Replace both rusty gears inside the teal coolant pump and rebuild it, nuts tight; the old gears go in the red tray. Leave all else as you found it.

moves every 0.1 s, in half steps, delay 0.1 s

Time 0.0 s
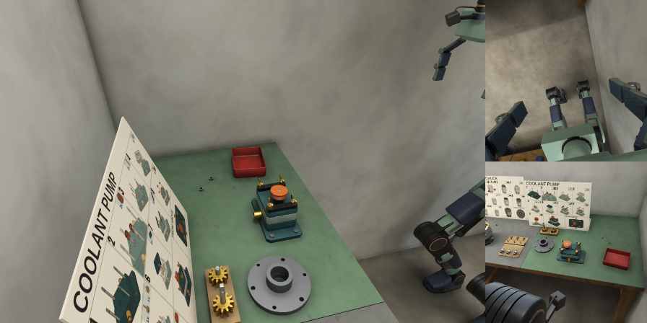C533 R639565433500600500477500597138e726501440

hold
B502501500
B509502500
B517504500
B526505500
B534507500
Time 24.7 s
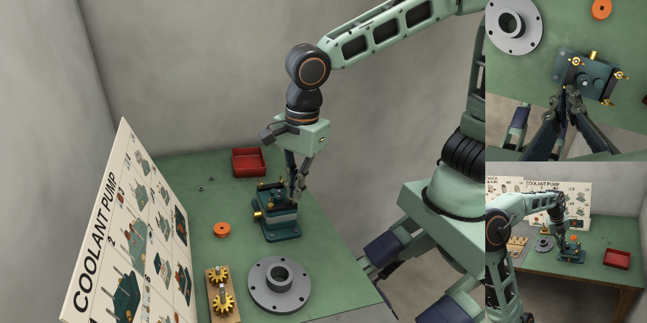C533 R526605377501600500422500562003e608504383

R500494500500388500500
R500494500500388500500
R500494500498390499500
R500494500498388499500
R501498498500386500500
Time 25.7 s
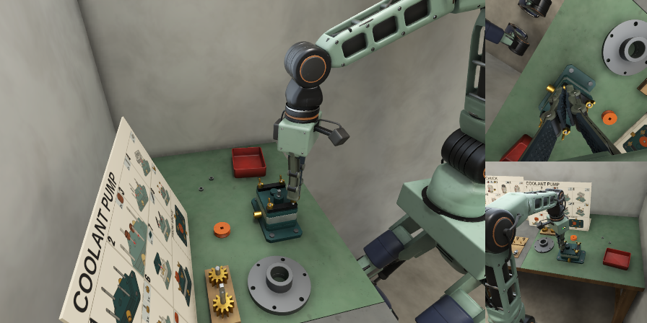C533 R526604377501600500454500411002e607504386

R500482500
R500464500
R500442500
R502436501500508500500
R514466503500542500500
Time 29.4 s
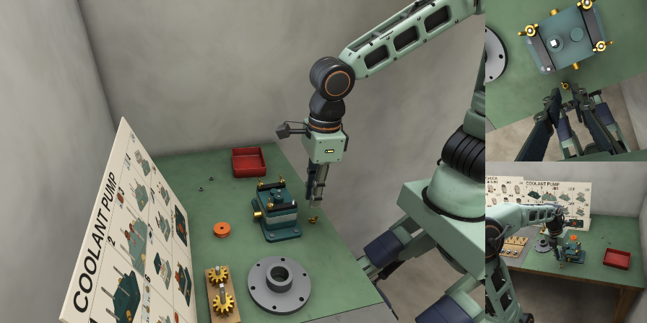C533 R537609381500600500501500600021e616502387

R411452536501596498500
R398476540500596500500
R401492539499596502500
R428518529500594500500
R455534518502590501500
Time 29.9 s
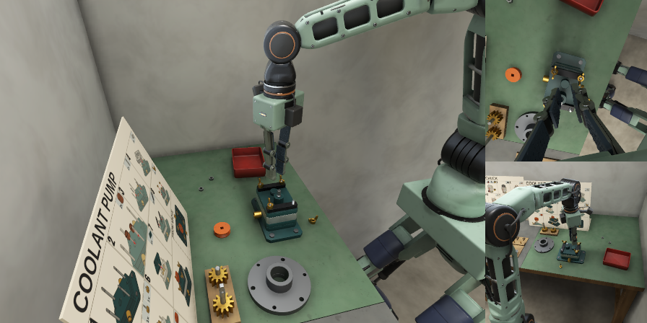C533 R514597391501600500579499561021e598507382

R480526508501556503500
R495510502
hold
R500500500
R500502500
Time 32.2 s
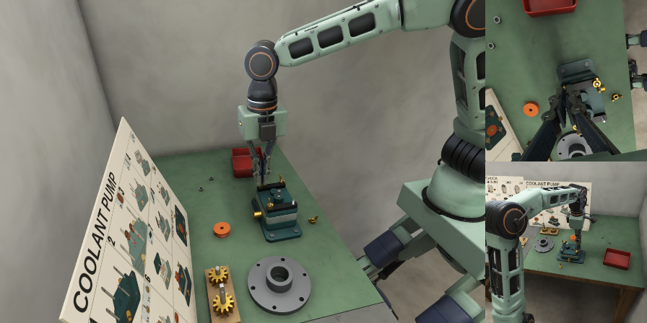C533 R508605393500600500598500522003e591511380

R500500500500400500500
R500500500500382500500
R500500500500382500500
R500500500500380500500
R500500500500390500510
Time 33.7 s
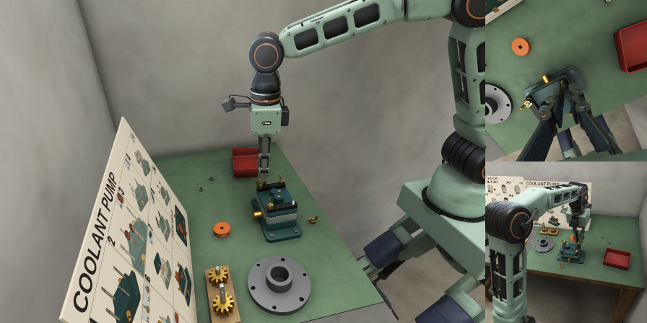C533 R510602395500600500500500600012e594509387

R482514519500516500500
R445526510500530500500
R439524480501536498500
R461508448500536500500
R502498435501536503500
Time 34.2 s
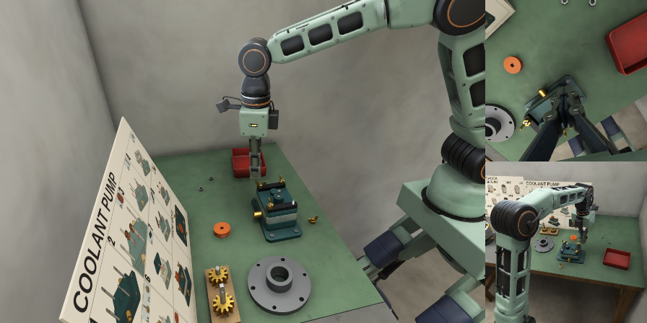C533 R503606398501600500519500598000e587513386

R537500445500538500500
R561498479500538500500
R565498515500536500500
R539498552500536500500
R505500570498538499500
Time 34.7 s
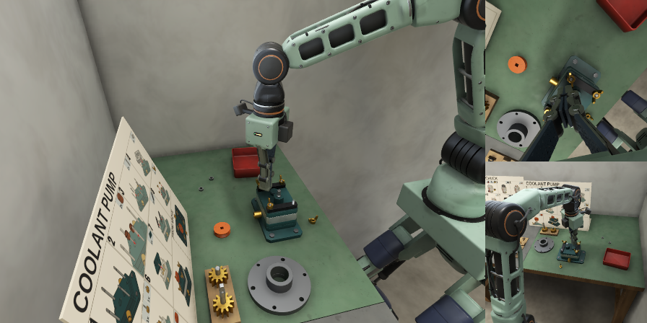C533 R512605389499600500551500586000e596508383

R461502554498538499500e460518498
R437502526501536498500
R440502478503536499500
R458500447502536501500
R500498436501536503500
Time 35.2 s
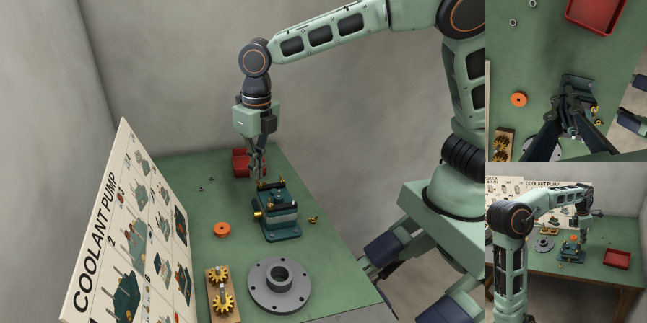C533 R504605398501600500578500563000e587513382

R537498445499536502500
R562498475500538500500
R563500519500538500500
R539500550498536499500
R504498567498536499500
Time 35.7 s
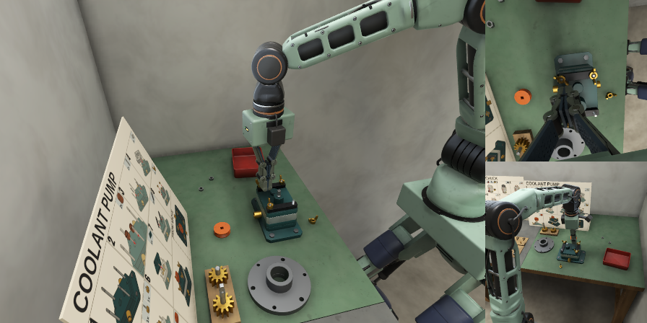C533 R512605389500600501595500532000e596509379

R463500557501538498500
R438500525500536500500
R437502481500536500500
R459502449500536500500
R500500434502536501500
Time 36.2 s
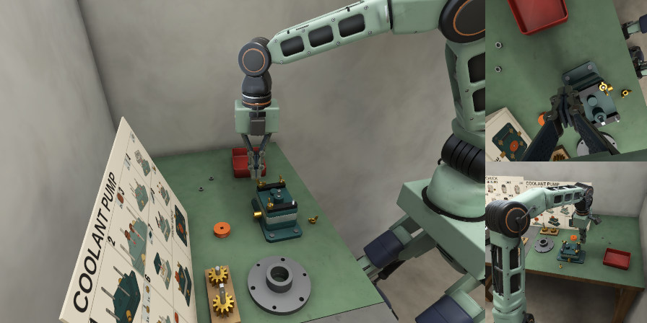C533 R504605398500600500600500498000e587514379

R536498441502536501500
R561498479499538502500
R563498519497536501500
R537498551498536499500
R503500567501538498500
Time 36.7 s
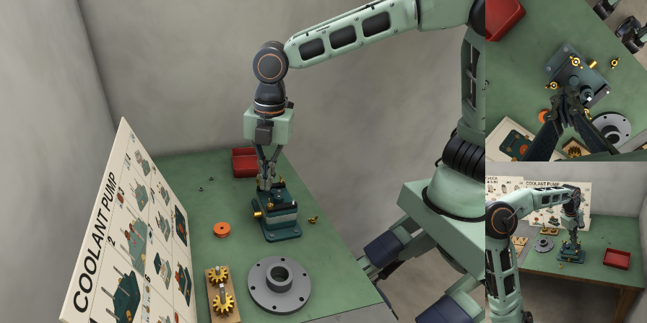C533 R512605389499600500593501464000e596509376

R462502552501538498500
R436500524501536498500
R440500483501536498500
R459500447500536500500
R500500434499536502500
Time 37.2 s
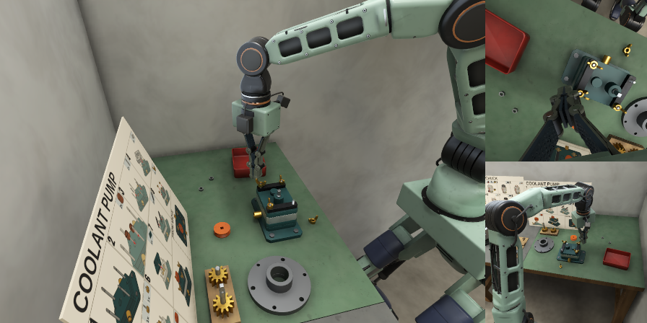C533 R504605398501600500574499433000e586515375

R537500443499536502500
R562498475499536502500
R562496516500536500500
R536486549501538498500
R499474557500534500522
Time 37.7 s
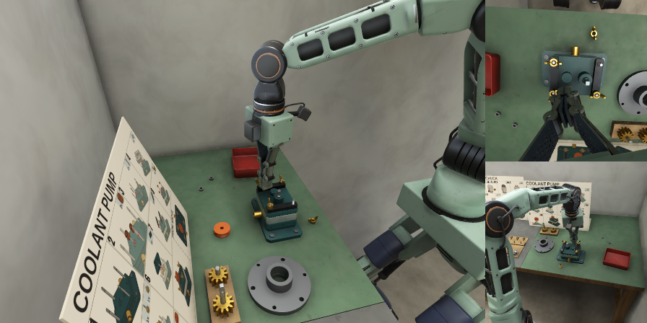C533 R512605389500600500548500412000e595510371

R473482527500520500500
R466498488
R476504477501500498500
R491502490
hold
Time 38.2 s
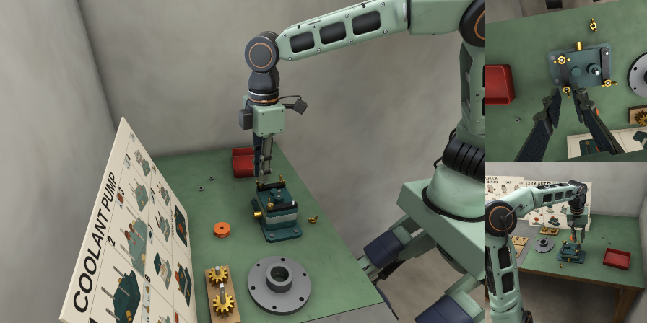C533 R508602393500600500533500405022e591513371

hold
hold
hold
R500510500500484500500
R500520500500470500478
R499516502500478500500
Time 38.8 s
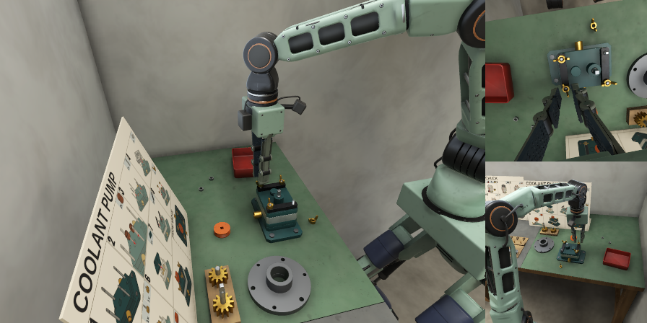C533 R508602393500600500537500407022e591513371

R500506500
hold
hold
hold
R500500500500492500500
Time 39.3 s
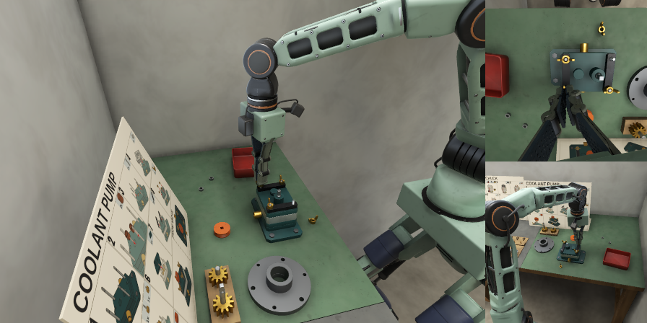C533 R508605393500600500546500411003e590513372

R500498500500452500500
R500494500500408500500
R500494500500388500500
R500494500500386500500
R500494500500384500500
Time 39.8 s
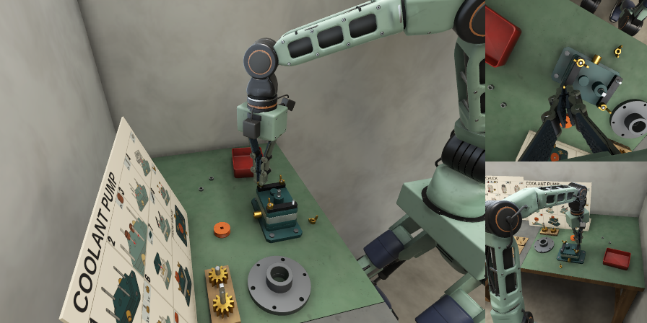C533 R508605393500600500581500441003e591512375

R500494500500384500500
R500494500500384500500
R500494500500384500500
R500498500500386500500
R500502500500394500500
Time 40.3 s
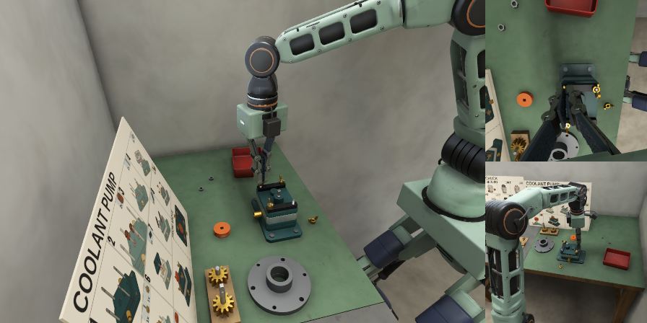C533 R508604393500600500584500555002e592510381

R500502500500434500500
R500500500500476500500
R500500500500496500500
hold
R500498500
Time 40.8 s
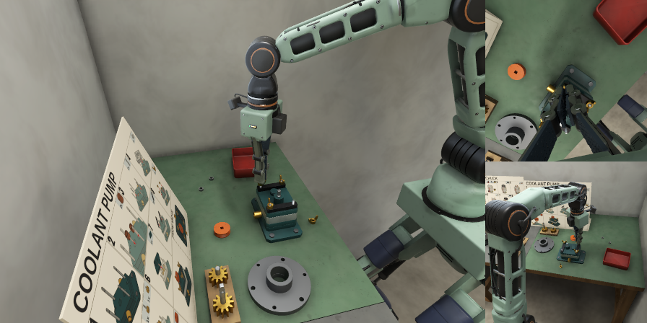C533 R508604393500600500546500589002e592510384

R500484500
R500464500
R500444500
R496438499500502500500
R477484494500518500500
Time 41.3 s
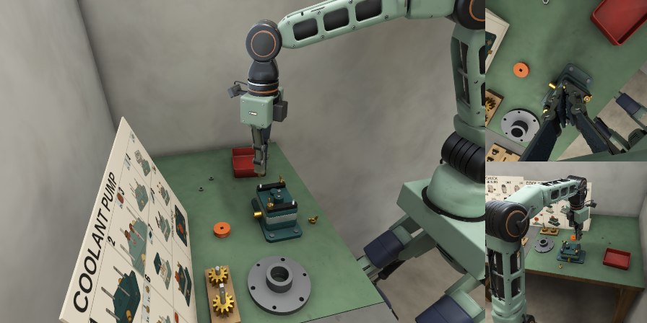C533 R508595393500600500546500589002e594509384

R457542489500534500500
R447578487501540498500e441538475
R453584489500542500500
R461588490499542502500
R470584494499538502500
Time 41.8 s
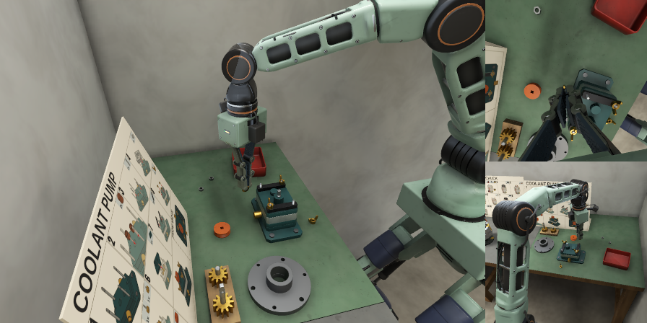C533 R497608390501600500572499569002e582517380

R484570496499524502500
R496554499
R502536501
R500520500
R500510500
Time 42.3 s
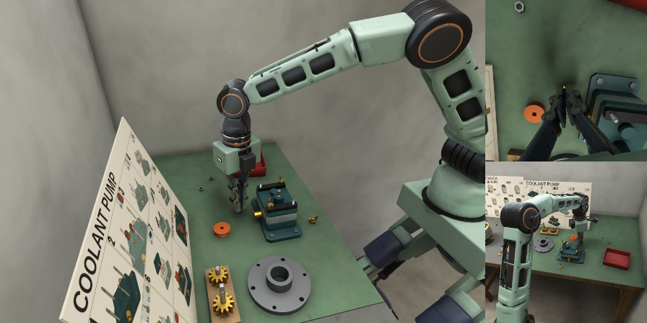C533 R494624390500600500582500558002e575522377

hold
hold
R500500500500500500512
hold
hold
hold
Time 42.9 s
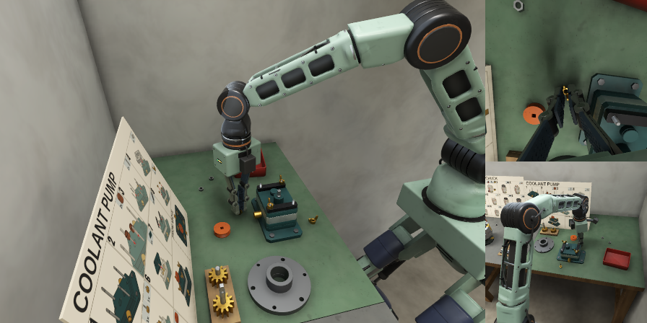C533 R494625390500600500582500558015e575523377

hold
hold
R500490500
R502476501500502500500
R504444501500512500503
R510414501500520500500
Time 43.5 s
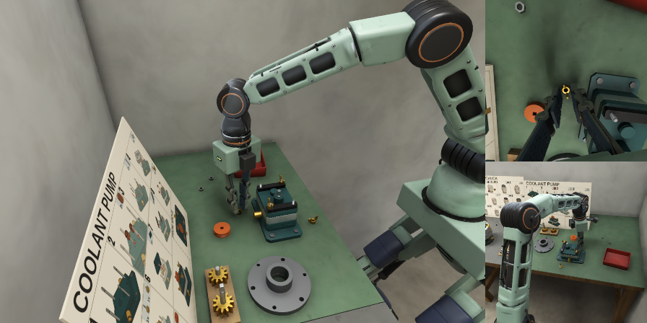C533 R494622390500600500582500557018e575522377

R528398506500524500500
R553404513500526500500
R584442522500526500500
R604484525501526498500
R596506524501526498500
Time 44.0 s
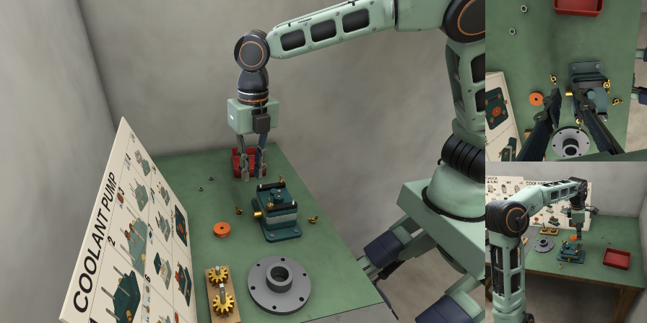C533 R505600393499600500592501538021e591511379

R575510516501524498500
R542508509499514497500
hold
hold
R500500500
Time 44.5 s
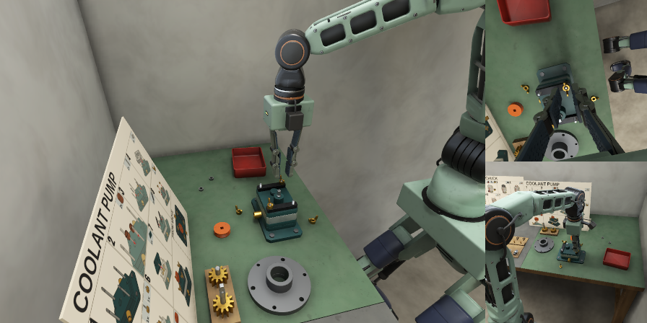C533 R522601396499600500597501522021e605505383

hold
hold
R500508500500502500500
R500516500
R500520500
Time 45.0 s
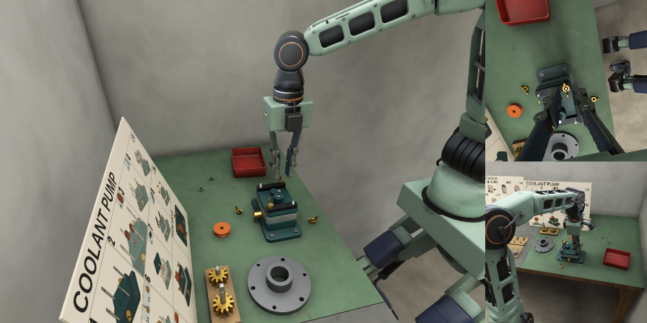C533 R522603396500600500598500522021e604505383

R500516500
R500508500
R500502500
hold
R500500500502500501479
hold
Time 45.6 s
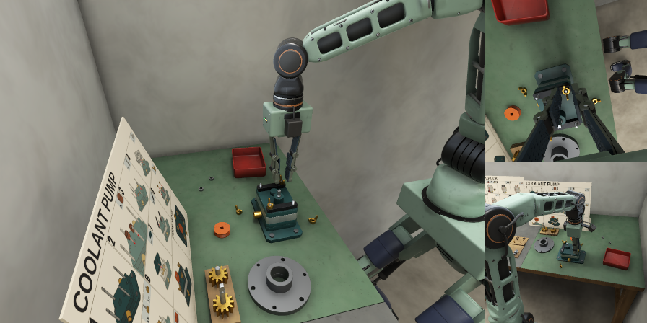C533 R522605396500600500598500522021e603505382

R500500500500500500500
hold
hold
hold
hold
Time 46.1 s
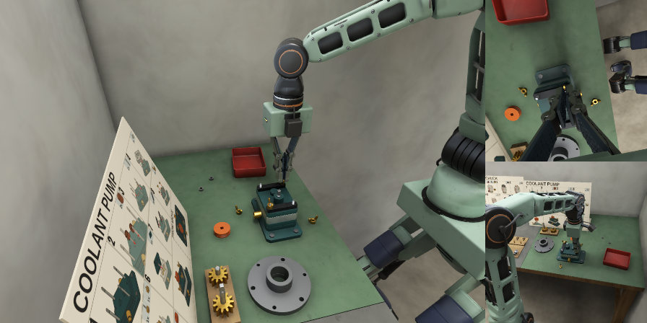C533 R522605396500600500598500522003e603505382

hold
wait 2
R500500500500450500500
R500500500500400500500
R500500500500382500500
R500500500500382500500
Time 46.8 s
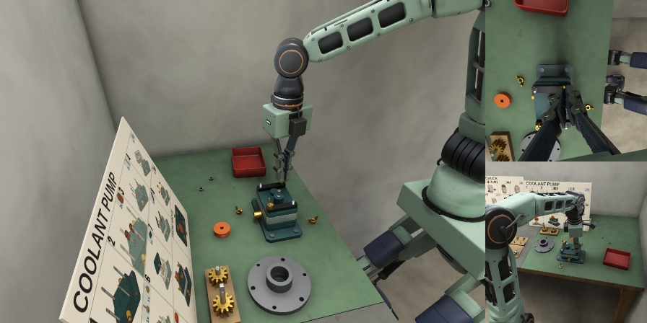C533 R522605396500600500583500555003e603505384

R500500500500380500500
R500500500500390500510
R500500500502430501506
hold
R500500500500496500500
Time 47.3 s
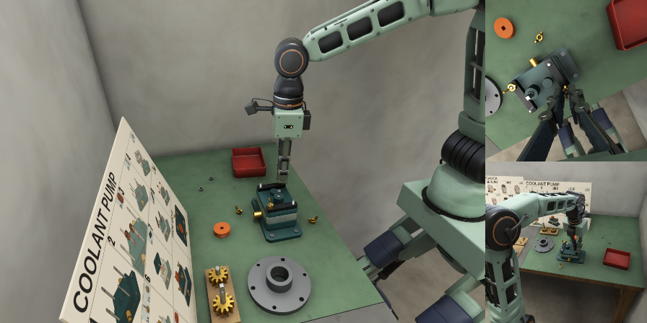C533 R522605396500600500502500600012e604505386

R500498500
R500488500
R502480501
R509482510
R519490519500500500488
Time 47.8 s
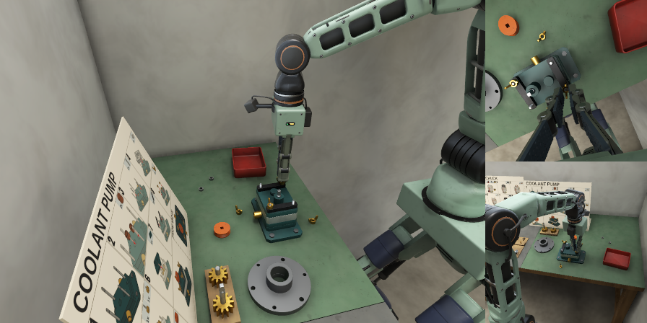C533 R522603396500600500500500600012e605505386

R524496523
R518500521500504500500
R481514519501516498500
R445526510501530498500
R441522481500536500500
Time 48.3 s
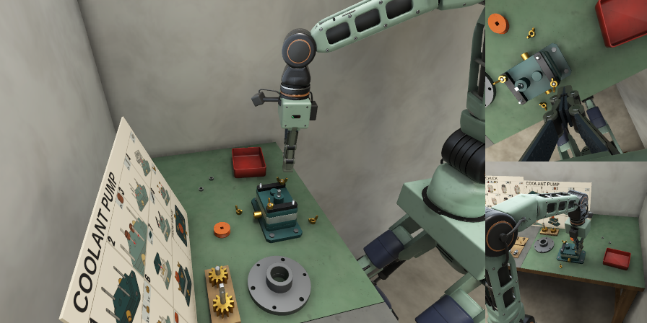C533 R524602402500600500506500600000e606504388

R461508450499538502500
R501500437499538502500
R535500443500536500500
R561498479500536500500
R567498515500536500500
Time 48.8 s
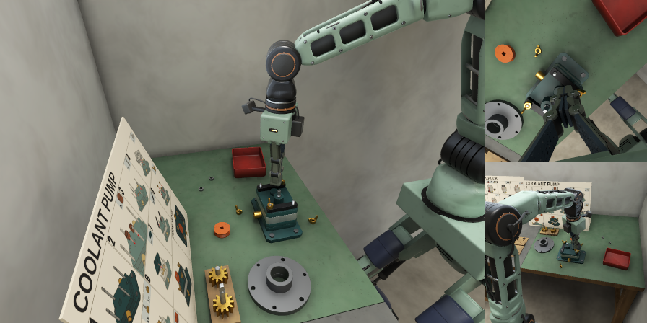C533 R519606391500600500539500592000e601506384

R539500550500536500500
R505500568499538497500
R462500552498538499500
R437500526500538500500
R440500483502536501500e446522472
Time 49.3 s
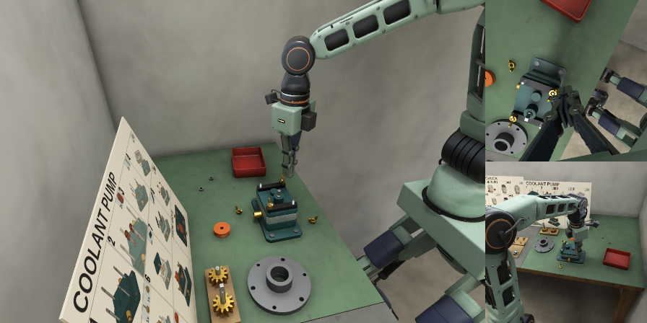C533 R524605402500600499569501573000e605505386

R458500447502536501500
R498500434500536500500
R539500446500536500500
R561498477499536502500
R564498517500538500500
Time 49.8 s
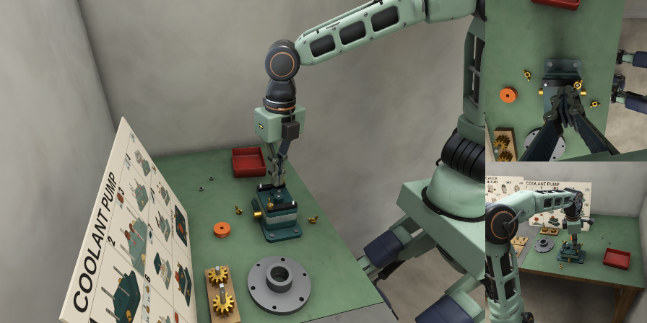C533 R519605391500600500589500545000e601506380

R541500553498538499500
R502500566498536499500
R463500555501536498500
R438500525501536498500
R438500482502538501500
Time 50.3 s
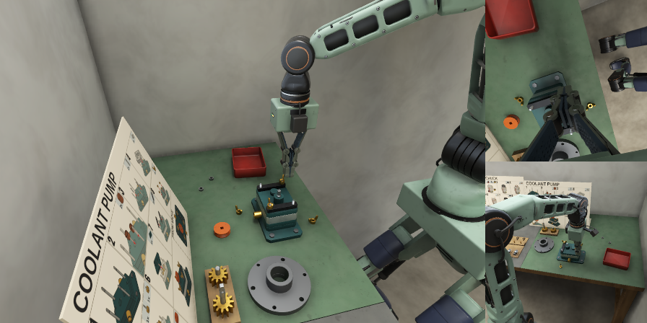C533 R526605401500600499599500515000e605505383

R459502449502538501500
R500500434501536503500
R534500442499536502500
R560498481499536502500
R564498517498536499500
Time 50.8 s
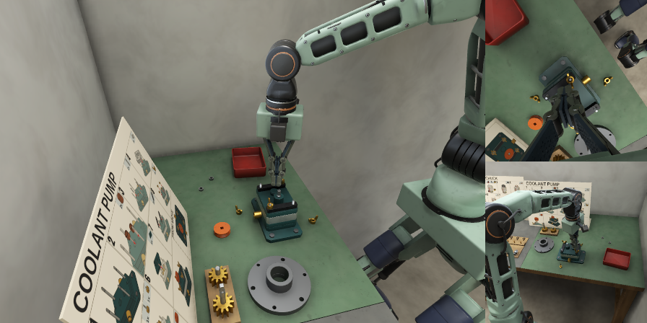C533 R517605392500600501598500480000e601507378

R537498550498536499500
R503500567501538498500
R463500550501538498500
R438500525500536500500
R440502483500536500500
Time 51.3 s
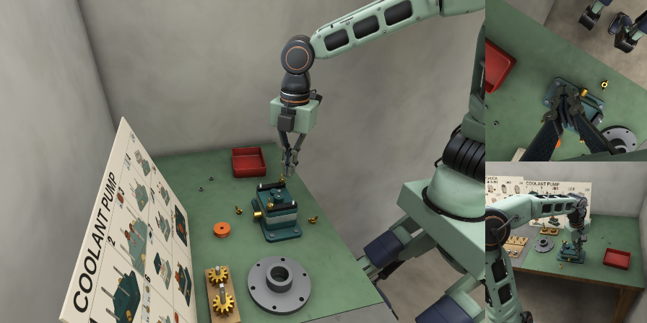C533 R524605401500600500583500444000e604505380

R459500447500536500500
R496500433502536501500
R537500445501536503500
R561498477499536502500
R564496517498538499500
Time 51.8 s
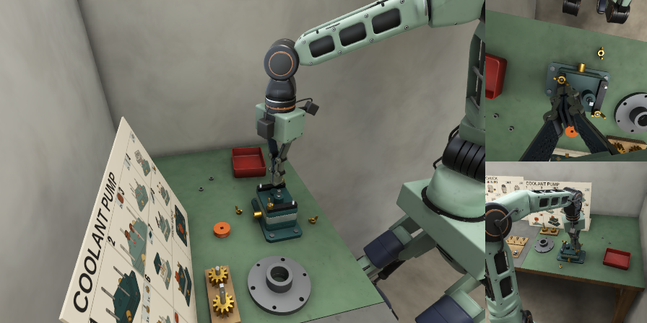C533 R519605391500600501559501419000e601507375

R536486549498538499500
R501474558500534500522
R473482527501520498500
R465498485
R476504479
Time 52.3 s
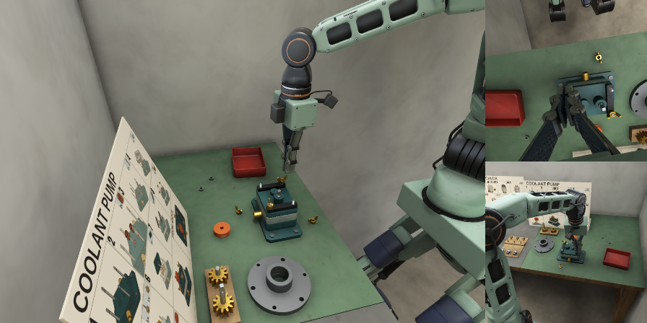C533 R525601399500600500532500405005e606505378

R492502493500500500500
R500500500
hold
hold
hold
R500510500500488500500
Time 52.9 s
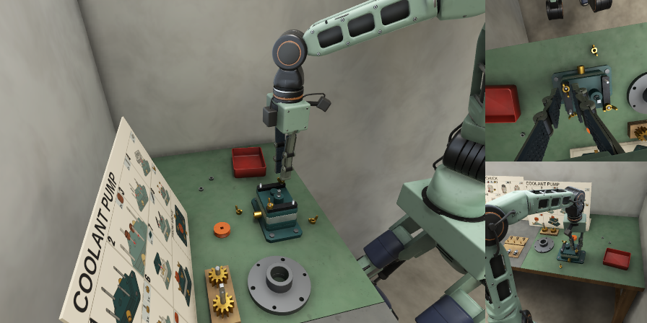C533 R522602396500600500532500405022e603506376

R500520500500476500478
R500518500500482500500
hold
hold
hold
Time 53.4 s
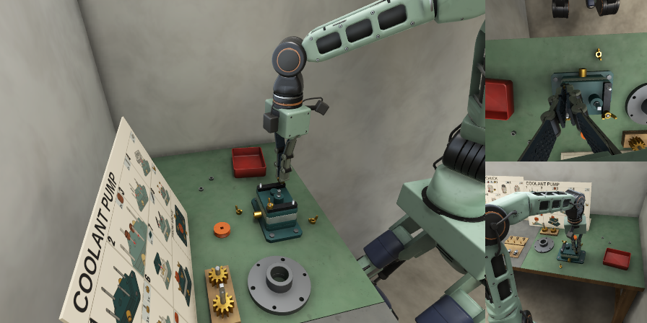C533 R522605396500600500543500409003e602507376

hold
R500498500500492500500
R500496500500450500500
R500494500500406500500
R500492500500386500500
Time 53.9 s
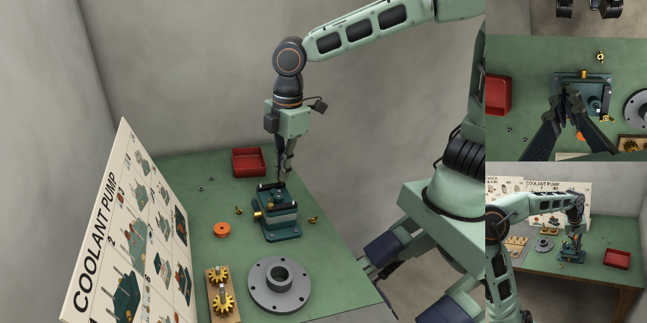C533 R522605396500600500556500417003e602506377

R500492500500384500500
R500492500500382500500
R500492500500382500500
R500492500500384500500
R500492500500382500500
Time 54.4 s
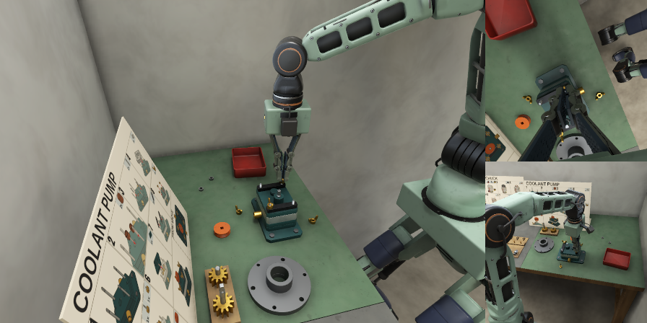C533 R522605396500600500599500511003e603506382

R500496500500380500500
R500502500500390500500
R502502501500432500500
R502502501500476500500
hold
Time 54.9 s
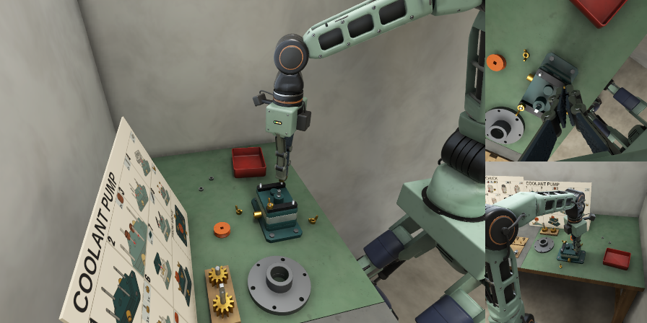C533 R521604397500600500548500588002e604505385

hold
R500482500
R500462500
R500442500
R504440499501504498500
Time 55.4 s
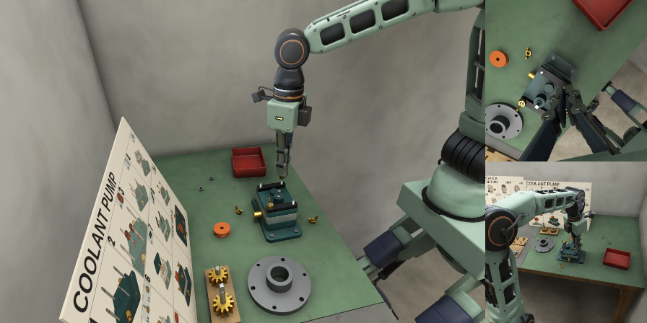C533 R522600396500600500546500589002e605505385

R524484504501518498500
R543542509500534500500
R551574512500542500500
R547582511500542500500
R540586508500540500500
